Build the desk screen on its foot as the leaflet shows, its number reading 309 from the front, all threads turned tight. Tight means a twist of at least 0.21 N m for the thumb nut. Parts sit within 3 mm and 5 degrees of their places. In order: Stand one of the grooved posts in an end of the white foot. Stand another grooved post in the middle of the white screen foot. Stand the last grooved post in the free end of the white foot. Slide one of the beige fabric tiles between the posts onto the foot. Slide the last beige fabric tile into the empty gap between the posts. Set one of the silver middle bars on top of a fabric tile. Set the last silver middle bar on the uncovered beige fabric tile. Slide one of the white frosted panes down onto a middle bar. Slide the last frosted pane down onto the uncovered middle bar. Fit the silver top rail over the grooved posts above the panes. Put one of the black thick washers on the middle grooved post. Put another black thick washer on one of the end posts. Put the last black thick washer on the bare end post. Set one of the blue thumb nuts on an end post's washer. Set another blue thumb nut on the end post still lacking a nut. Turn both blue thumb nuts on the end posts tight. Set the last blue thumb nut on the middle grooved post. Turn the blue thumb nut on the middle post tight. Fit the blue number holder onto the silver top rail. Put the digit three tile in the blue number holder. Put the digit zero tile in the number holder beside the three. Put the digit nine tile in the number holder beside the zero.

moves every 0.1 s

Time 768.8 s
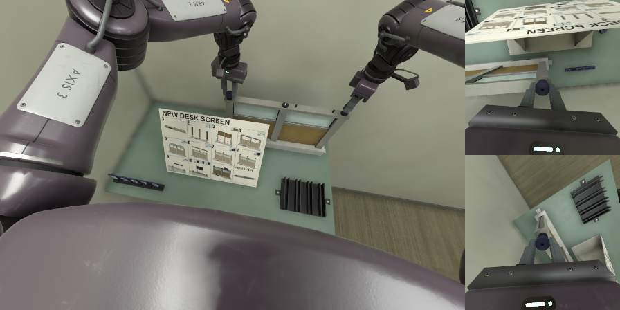C561 R602621367500600500441500419028e595533293 L496624385500600500406500535027e455536324

R499506497
R498506498
R498504498
R499502498
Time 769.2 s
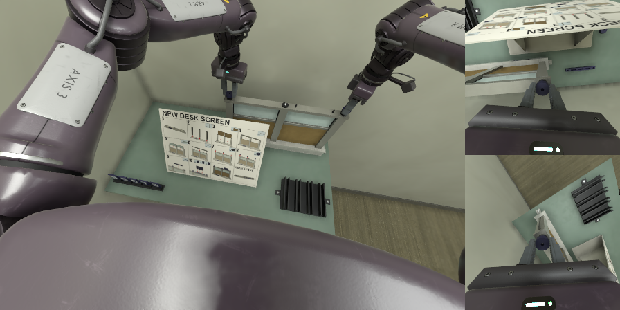C561 R602624367500600500441500419028e595534293 L496624385500600500406500535027e455536324

hold
hold
hold
R498501498500524500500 L499501496500523500500
R497501498500547500500 L499501494500547500500
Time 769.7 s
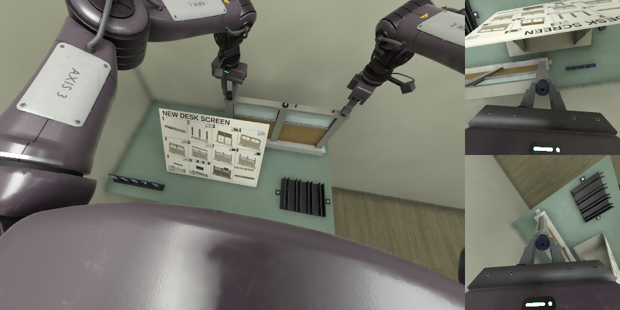C561 R602624367500600500430500428028e595535293 L496624385500600500412500547027e454535324

R498501498500555500500 L499501495499555500500
R498501498500556500500 L499501496499555500500
R498501497500556500500e495508505 L499501496499555500500e506503500
R498501497500556500500 L498501496499556500500e505507501
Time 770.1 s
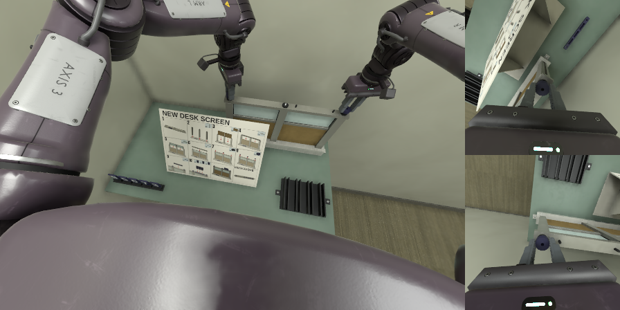C561 R602624367500600500400500504028e596539294 L496624385500600501476499597027e454532323

R498501497500556500500e494504504 L498501496499555499500e506505501
R498501497500556500500e493501504 L498501496499555500500e506506501
R498501498500556500500 L498501497499556500500e508507501
R498501498500556500500e494504505 L498501497499555500500e508505500
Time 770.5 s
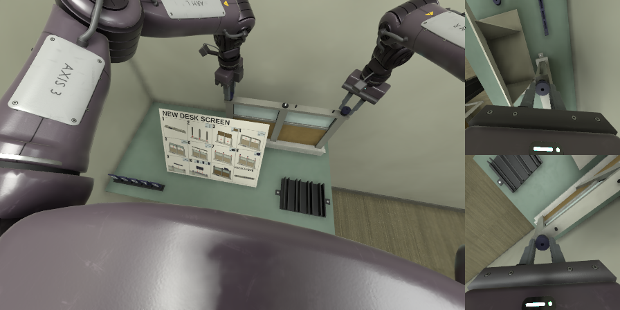C561 R602624367500600500436500577028e596540294 L496624385500600501556499583027e454533323

R498501498500556500500e494501504 L499501497499555500500e508502499
R498501498500555500500 L499500497499555500500e508504500
R498501498500555500500e494505504 L499500497499555500500e507507501
R498501498500556500500e495502504 L499500498499555500500e506506500
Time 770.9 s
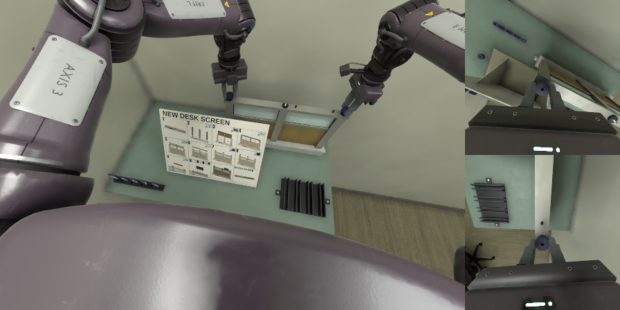C561 R602624367500600500516500599028e596539294 L496624384500600500599500514027e454533323

R498500497500556500500e495503504 L499500497499555499500e506504500
R498500497500556500500e495504504 L499500497499555499500e505504500
R498500497500555500500e494503504 L499500497499555499500e505504500
R498500497500555500500e493503505 L499500497499555499500e505505500
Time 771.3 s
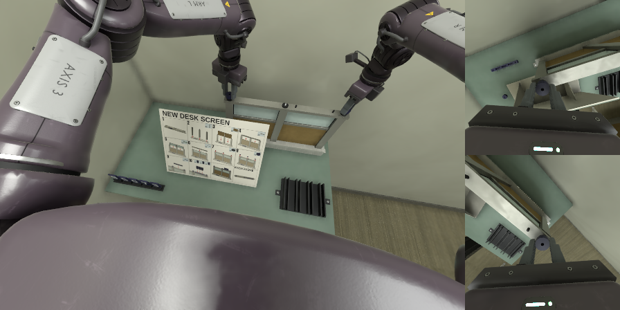C561 R602624367500600500584500554028e596539293 L496624384499600501577501436027e454532323

R498500497500556500500 L499500497499555499500e505504500
R498500497500556500500e494504505 L499500497499555499500e505504500
R498500497500556500500e493501505 L499500497499555499500e506506501
R498500498501555500500 L498500497498555499500e507507501
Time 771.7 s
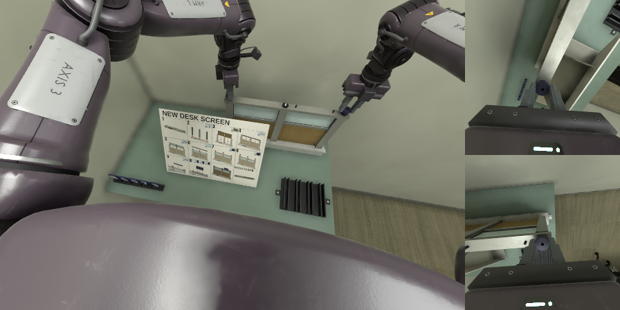C561 R602624367500600500596500472028e596539293 L496624384499600501503501400027e454532323

R498500498501555500500e495505504 L498500497498555499500
R499500497500551501511 L498500497499551500511
R499500497500532501500 L498500497499531500500
R498500497500512500500 L498500498499511500500
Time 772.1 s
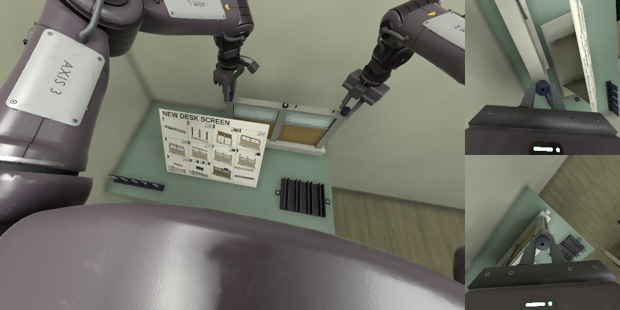C561 R602624367500600500556500417027e596541294 L496624384500600500439500421027e455530322

hold
hold
hold
R499499497500495500500 L498499498500495500500
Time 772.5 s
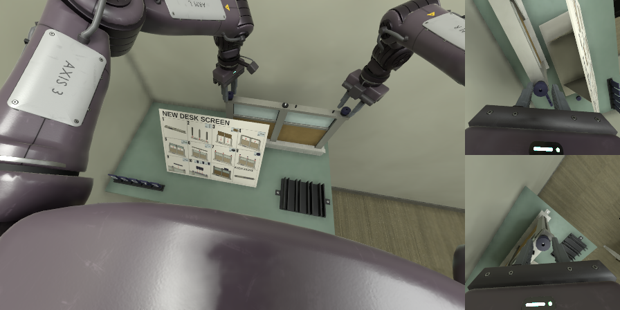C561 R601625367500600500555500416039e596541293 L496625384500600500438500422038e455530322

R499498497500475500500 L499499498500475500500
R499498497500454500500e492493504 L499499498500454500500
R498499498500444500500 L498500497500444500500
R498499498500442500500 L497500498500442500500
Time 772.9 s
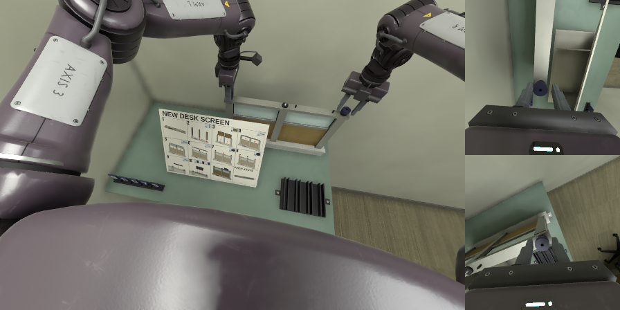C561 R601624367500600500592500461039e596538293 L496624384500600500492500400038e454534323

R498499498500442500500 L497500498500442500500
R499499497500442500500 L498500498500442500500
R499499497500442500500 L498500497500442501500e508508500
R499499497500442500500e494502504 L499499497500442501500
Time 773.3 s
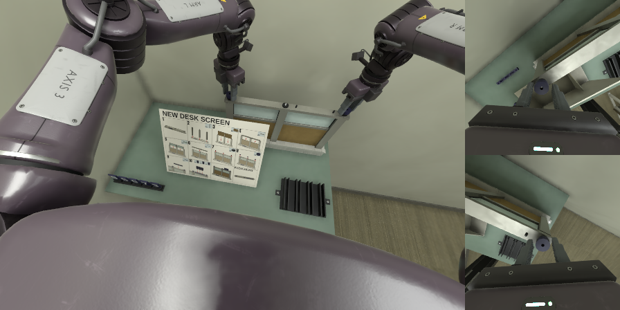C561 R602624367500600500593500537039e595534293 L496625384500600499564499423038e453538324

R499499498500442500500 L500498497500442500500e506504500
R499500497500442500500e494504505 L498500497500442500500e506501499
R498499498500442500500e495507504 L498500498500442500500e507500499
R499500497500442500500e495507505 L498500498500442500500
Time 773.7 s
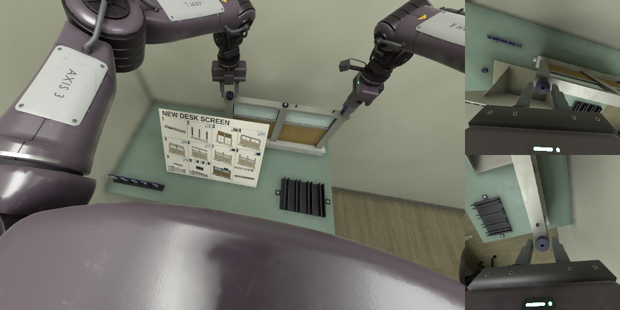C561 R601624367500600500520500598039e595534293 L496624384500600500599500511038e453537324

R499499498500442500500e494505505 L498499498500441500500e507504500
R499499498500442500500e494504505 L498500497500442501500e508502499
R498499498500442500500e494503504 L499499497500442501500e508503499
R499499497500442500500e495505504 L498500497500441500500e507504500
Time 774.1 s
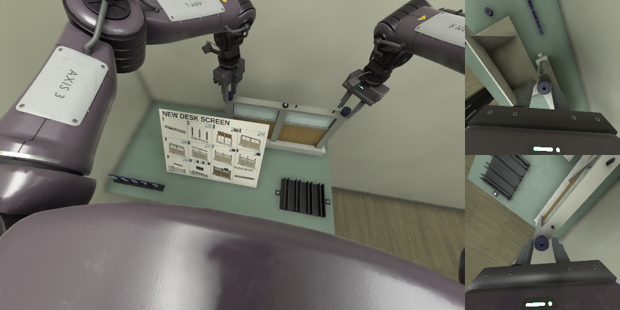C561 R601624367500600500437500577039e595534293 L496624384500600500554500584038e453538324

R499499497500442500500e495506505 L498500498500442500500e507504499
R499499498500442500500 L498499498500442500500e506505500
R499499498500442500500e494503505 L498499497500442500500e507505499
R498499498500442500500e496507504 L498500497500442500500e508502499
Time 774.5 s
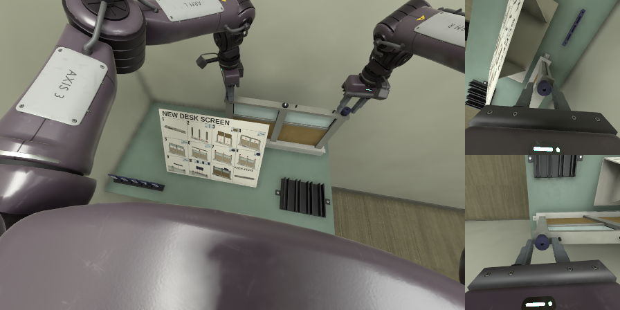C561 R602624367500600500401500511039e595534293 L496624384500600500479500598038e453538324

R498500497500442500500e495507504 L498500497500442500500e508501500
R499499498500442500500e494505505 L498499498500442500500e508504500
R499499497500442500500 L498499497500442500500e508505500
R499500497500442500500e493501504 L498500497500442500500e507506501
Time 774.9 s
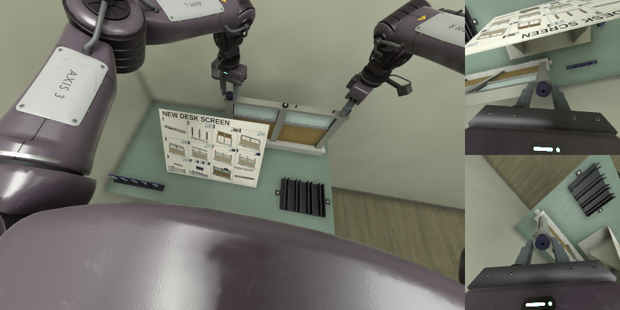C561 R601625367500600500437500423039e595533293 L496624384500600500407500536038e453538324

R499499498500442500500 L498500498500442500500
R498499498500446500462 L498500498500446500462e506511501
R498499498500466500500 L498500497500466500500
L498499497500488500500
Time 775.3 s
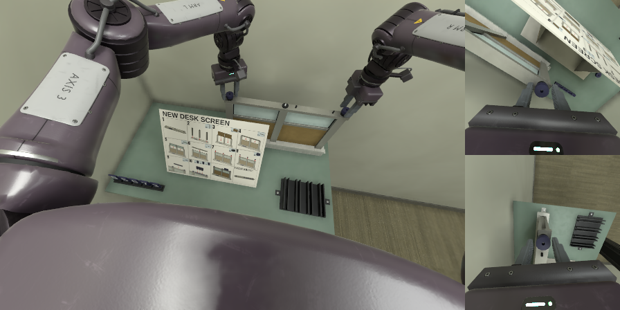C561 R601625367500600500505500400039e594531293 L496625384500600500407500464038e453541325

R499499497500499500500
hold
hold
hold
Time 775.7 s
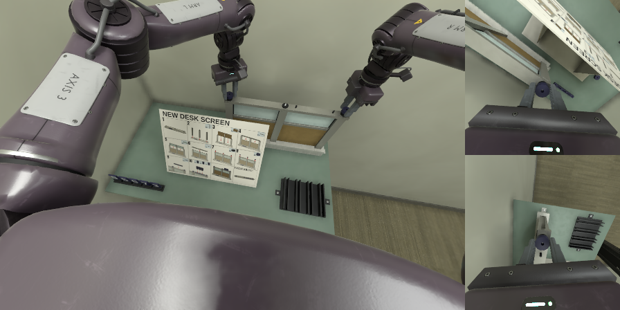C561 R601625367500600500506500400029e594531293 L496625384500600500407500463028e453541325

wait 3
L498499498
R499498498
hold
hold
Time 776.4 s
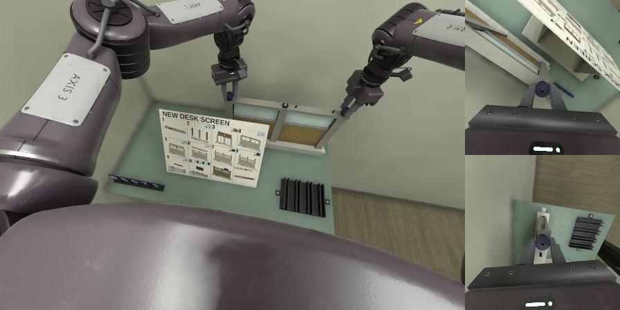C562 R601625367500600500506500400029e594531293 L496625384500600499407500463028e453541324

hold
R499498497500524500500 L498499498500524499500
R499498497500548500500 L498499498500548499500
R499498498500556500500 L499500497501557499500e508492498
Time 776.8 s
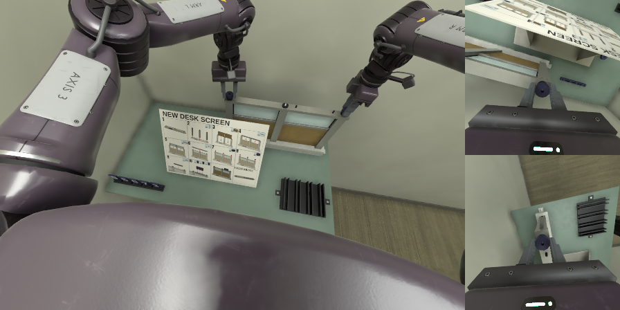C562 R601625367500600500461500408029e595533293 L496625384500600499400500508029e453539324

R498498498500557500500 L500500497501558499500
R498498497500557500500 L499499497500557499500
R498498497500557500500 L499499497500557499500
R498498497500557500500 L499499497500557499500
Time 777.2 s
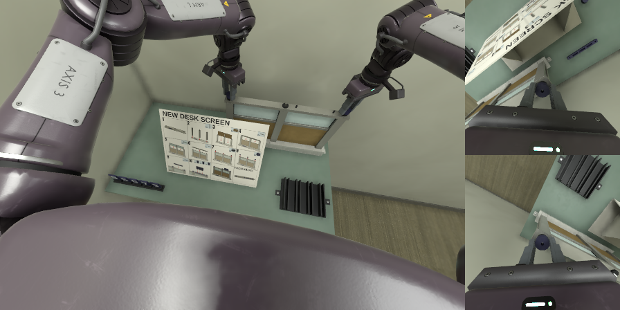C562 R602625367500600500404500471029e596538293 L495625384500600500443500582028e454534323

R498498497500557500500e492509506 L500499497500557499500e508501499
R498498496500557500500e491504506 L500499497500558499500e507505500
R498498497500556500500e492503506 L500499496499558499500e507505500
R497498497500557501500 L500499496499557499500e507504500
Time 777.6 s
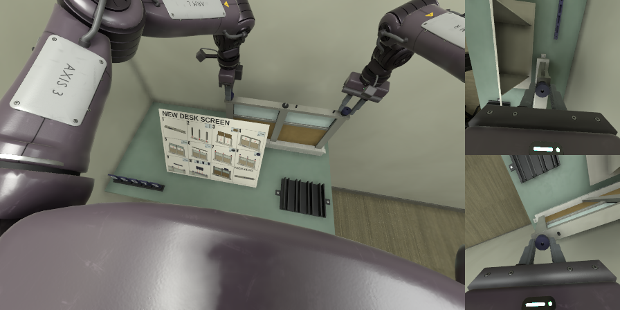C562 R602625367501600500416500554029e596539293 L495625385500600500526500597028e454532323

R497498497500557501500e492503506 L500500496499557499500e507506500
R497498497500556500500e492499505 L500500495499557499500e507506500
R497498497500556500500 L500500495499557499500e507508501
R496498497500557500500e493504505 L500500496499558500500e508507500
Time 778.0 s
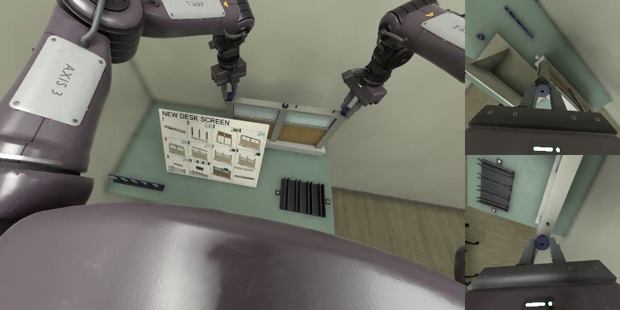C562 R602625367500600500487500599029e596540293 L496625385500600500591500542028e454533323

R496498498501557500500e493501504 L499500497499557500500e509505500
R497498498501557500500e493502505 L499500496499557500500e507506500
R497498498501557500500 L499500496500557499500e506507501
R497498498501557500500e493504505 L498500497499557499500e506505500
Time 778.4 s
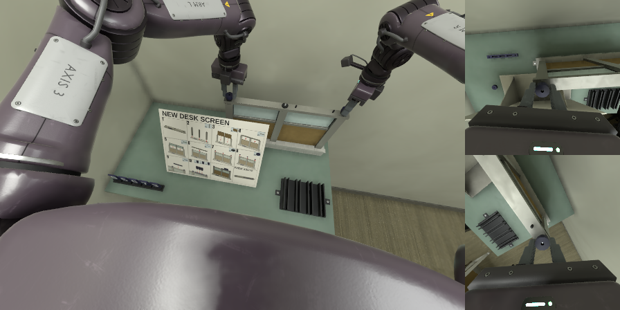C562 R602625367500600500567500574029e596540293 L496624384499600500591501458028e454533323

R497498498501557500500e493501505 L498500497499557499500e506505500
R497498498501557500500e493503505 L498500497500557499500e505504500
R498498498501557500500e493503505 L498500497500557499500e505504500
R498498498501557500500e493502505 L497500498499557499500e506505500
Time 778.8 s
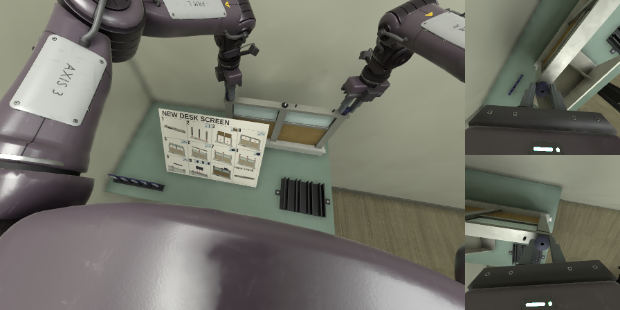C561 R601624367500600500600500497029e596539293 L496624384500600501526501403028e454532323

R498498498500557500500e493502505 L498500498499558499500e507505500
R498498497500557500500 L498500497499557499500
R498498497500553500510e494507505 L498500497499553500510
R498498496500533500500 L497500497500533500500
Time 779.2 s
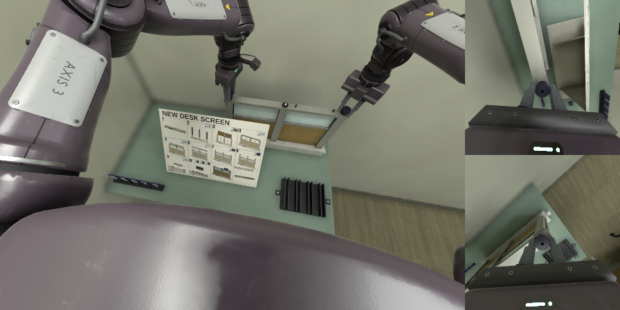C562 R601625367500600500568500427029e596540293 L496625384500600500449500414028e455530322

R498498497 L498499497500512500500
hold
R498499497500500500500
hold
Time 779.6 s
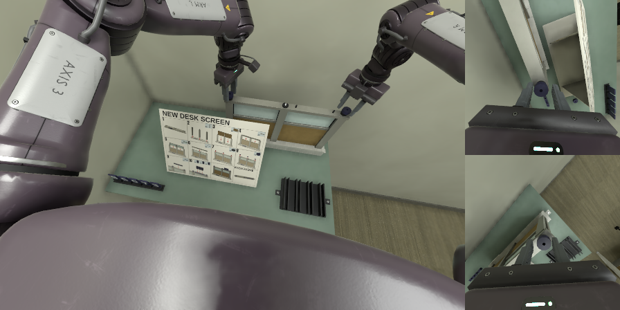C561 R601624367500600500565500424039e596540294 L496624384500600500445500417038e455529322

R499500497500496500500 L498500498500495500500
R499500497500475500500 L498500498500475500500
R498499497500453500500 L498499498500453500500
R497499497500444500500 L498499498500444500500
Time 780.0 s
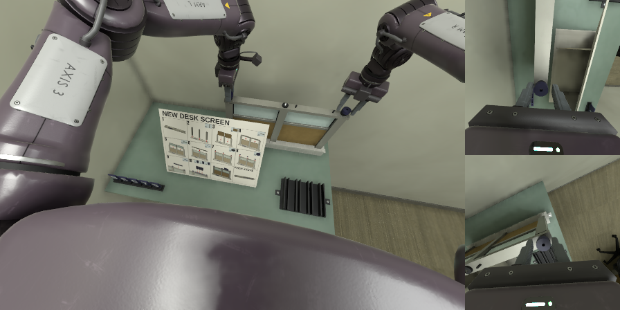C561 R601624367500600500593500462039e596539294 L496624384500600500490500401038e454532323

R498499497500442500500 L498500498500442500500
R499499497500442500500e492491503 L498500498500442500500
R499498497500442500500 L498500497500442500500
R499499497500442500500e493499504 L498499497500442500500e505511501
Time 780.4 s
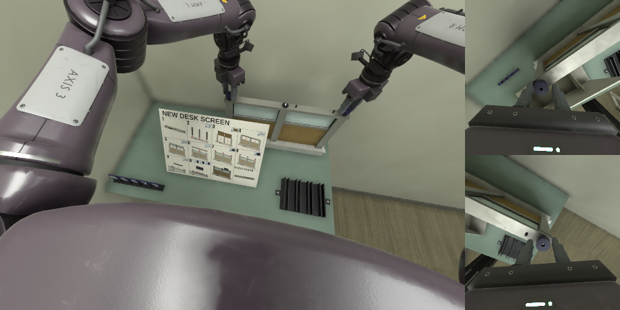C561 R601624367500600500588500548039e595534293 L496625384500600500571500429038e453537324

R499499497500442500500e494504505 L498499497500442500500e507505500
R499499498500443500500e494505505 L499499498500442500500e508503499
R499499498500442500500 L499500497500442500500e509501499
R499499497500442500500e493502505 L499500497500442500500
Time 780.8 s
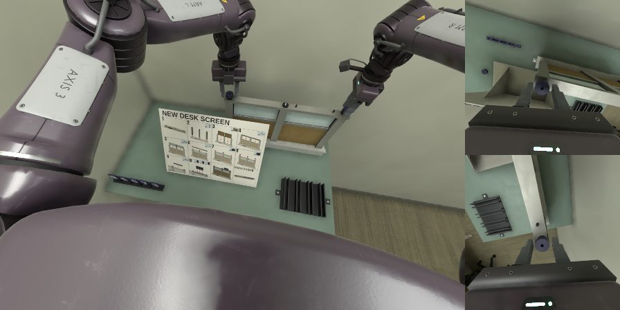C561 R601624367500600500519500598039e594533293 L496624384500600500600500509038e453537324

R498498497500442500500e496507505 L498499497500442500500e507504499
R498500497500442500500e496508505 L497500498500441501500e508503499
R499500498500442500500 L498499498500442501500e509502499
R500499498500442500500e493502505 L499499497500442500500e507502499
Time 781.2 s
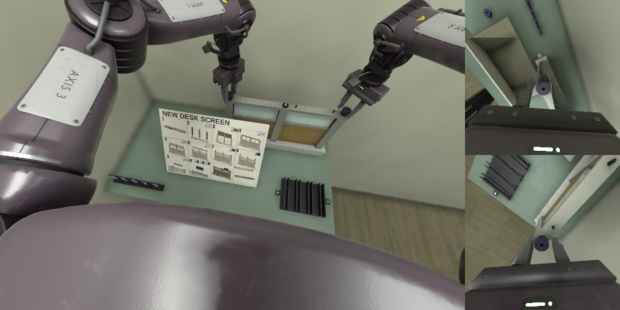C561 R601624367500600500436500577039e595533293 L496625385500600500555500583038e453538324

R499499498500442500500e495506504 L499499497500442500500e506504500
R498499497500442500500e496506504 L498500497500442500500e507505500
R498499498500442500500e495505504 L498500497500442500500e507505500
R499499498500442500500e494505505 L498499498500442500500e507503499
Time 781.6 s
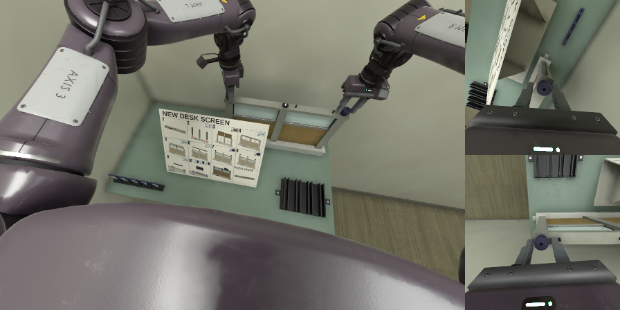C561 R601625367500600500400500499039e595534293 L496625384500600500470500596038e453538324

R499499497500442500500e494504505 L498500498500442500500e508504499
R499499497500442500500e494504504 L498499497500442500500e508503500
R499499498500442500500e494505505 L498499497500442500500e507504500
R499499498500442500500 L498499497500442500500e507505500
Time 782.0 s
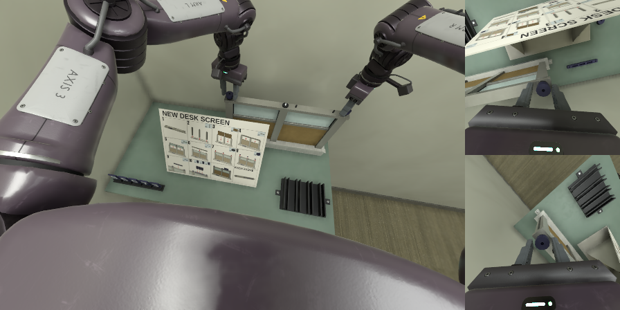C561 R601625367500600500438500422039e595534293 L496624385500600500407500538038e453538324

R498499497500442500500e493502505 L498500497500442500500e507505500
R498499497500441500500 L498500498500441500500
R499500497500446500462 L498499498500446500462
R499499498500467500500 L498500497500466500500
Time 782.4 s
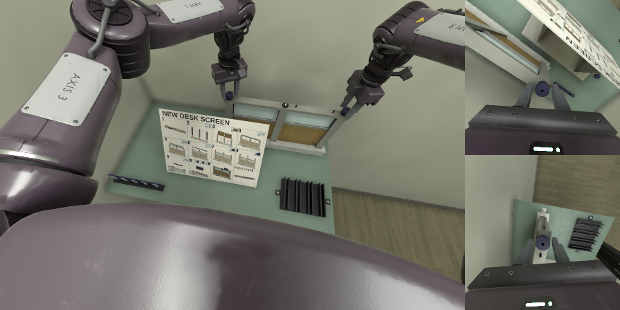C561 R601625367500600500514500401039e594531293 L496624385500600500409500459038e453541325

R498498498500489500500
hold
R499499498500500500500
hold
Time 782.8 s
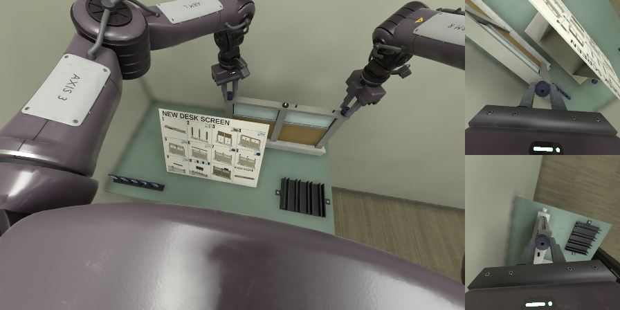C561 R601624367500600500519500402029e594531293 L496625384500600500411500455029e453541325

hold
hold
R499499498500525500500 L498499497500524500500e507497499
R498499498500550500500 L498499497500549500500
R498499497500558500500 L498499497500558499500e509492498
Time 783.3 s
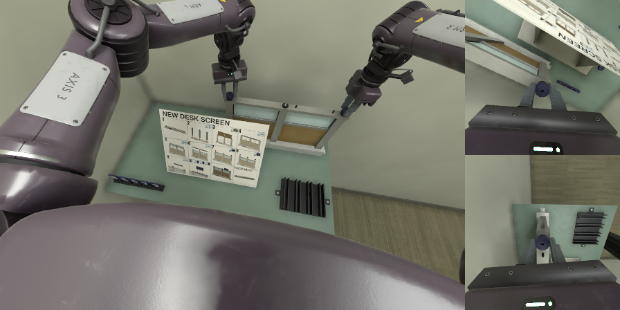C561 R601625367500600500493500400029e595533293 L496625384500600500402500479029e453540324

R498499497500558500500 L499499497500558499500
R499499497500558500500 L499499497500558499500e510491497
R498499497500558500500 L499499497500558499500
R498499497501558500500 L499499497500558499500
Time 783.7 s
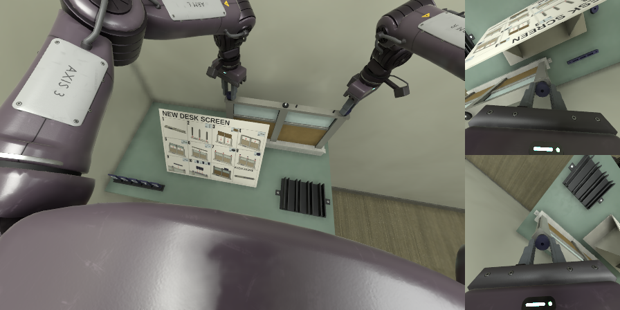C562 R602624367501600500412500452029e596538293 L496625384500600500429500570029e454533323

R498499497501558500500e495506504 L499500497500558499500e508502500
R498499497500558501500 L500500497499558500500e507507500
R498499498500558501500e492503505 L500500497499557499500e507508501
R497499497500559500500 L500500497499558499500e506505500
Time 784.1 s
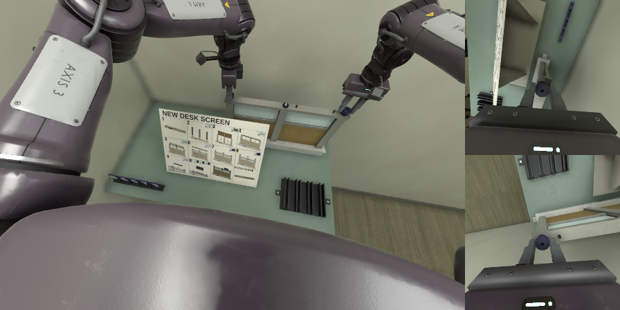C561 R602624367500600500407500538029e596539293 L496625385500600500509500600029e454533323

R497499497500558500500e494502504 L500500496499558499500e507505500
R497499497501558500500e493501504 L500500496499558500500e507508501
R497499498501558500500e493502505 L500500496499558500500e507506500
R497499498500558500500e492503506 L499500496499558499500e507505500
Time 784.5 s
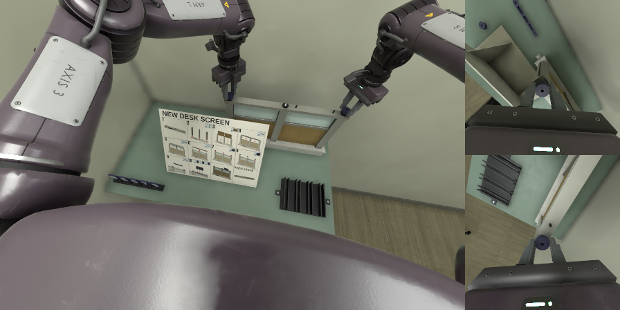C561 R602625367500600500471500596029e596539293 L496625385500600500583500556029e454533323

R497499498500558500500 L499500496499558499500e507505500
R497499498501559500500e494504505 L499500497500558500500e507505500
R497499498501559500500e494500504 L499500497500558500500e506505500
R497499498501558500500e494501504 L499500497500558499500e505506501
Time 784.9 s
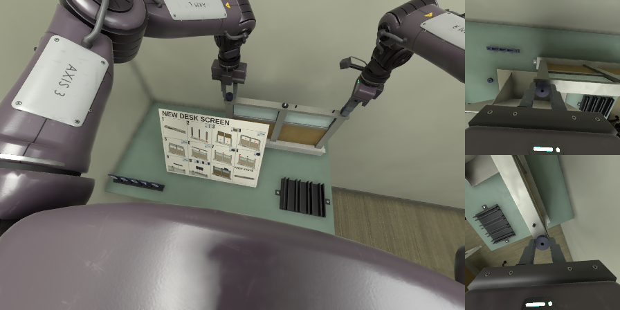C561 R602625367500600500556500583029e596539293 L496625384499600500596501471029e455533323

R497499498501558500500 L498500498499558499500e505504500
R498499498501558500500e494504504 L498500498499558499500e505506501
R498499498501558500500e493502505 L498500497499558499500e504505500
R498499498500559500500e493502505 L498500497499558499500e505505500
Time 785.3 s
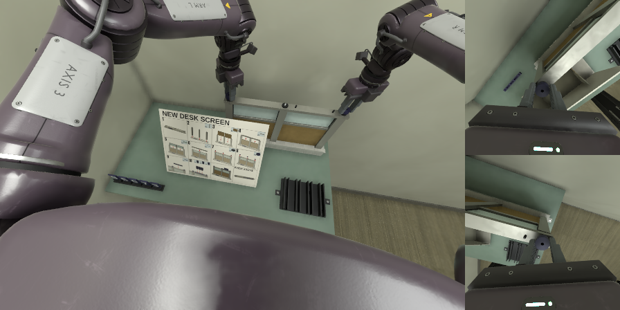C561 R601625367500600500598500520029e596540293 L496625385499600501549501413029e454533323

R498499498500559500500 L498500497499558499500e506504500
R498499498500558500500e494503504 L498500498499558499500e507504500
R498499497501554500510 L497500498499554500510
R498499497501534500509 L497499497499533500509
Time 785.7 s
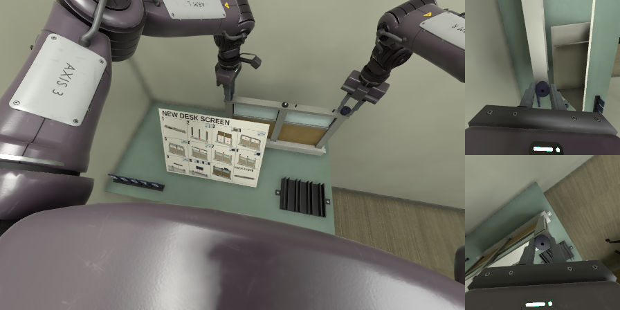C561 R601624367501600500572500430029e596540293 L496625385500600500455500411029e454531323

R499499497 L498499497500511500500
R499499497500502500500 L498499498500502500500
hold
hold
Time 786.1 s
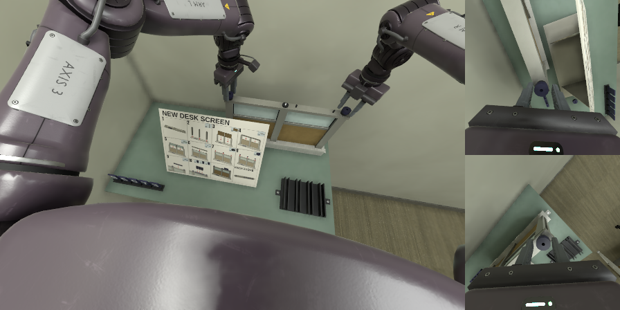C561 R601624367500600500564500423038e596540293 L496624384500600500446500416038e455530322

R498499498500496500500 L498500497500495500500
R498499498500475500500 L499500497500475500500
R499499497500453500500 L498500498500454500500
R499499497500444500500e493491503 L498500498500444500500
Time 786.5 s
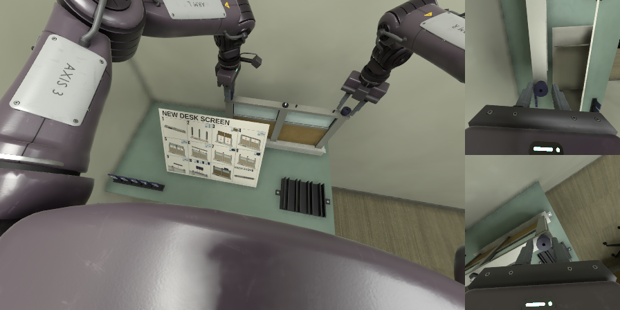C561 R601624367500600500587500451038e596539293 L496625384500600500480500402038e454533323

R498499498500442500500 L498499498500442500500
R498499497500442500500 L498499498500442500500
R499499497500442500500 L497500498500442500500
R499498497500442500500e493500505 L498500497500441500500e507508500
